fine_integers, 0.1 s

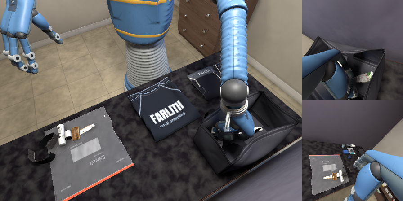R 787 -123 405, 0 0 -100, 100 0 0, 154, tips 26 -17 196, 37 167 199, 7 168 200, -22 168 194. L 805 676 92, 4 -33 -94, 15 -93 33, 0, tips 29 -59 176, 33 -91 179, 11 -72 102, -19 -68 90. Camera 1179 502 854, -52 -22 -83, -31 95 -6
78729,-12294,40544,-22210,-22215,25,15360,2632,-1732,19637,3711,16703,19851,697,16785,19960,-2207,16842,19371,80513,67559,9166,27974,2273,219,0,2942,-5852,17609,3292,-9060,17893,1131,-7171,10155,-1858,-6849,9031

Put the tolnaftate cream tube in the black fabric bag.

78724,-12303,40548,-22204,-22212,15,15360,2630,-1732,19637,3712,16702,19851,695,16783,19960,-2208,16840,19372,80623,67567,8343,28007,2279,298,0,3075,-6536,17306,3392,-8560,17693,1130,-7172,10144,-1857,-6868,9091
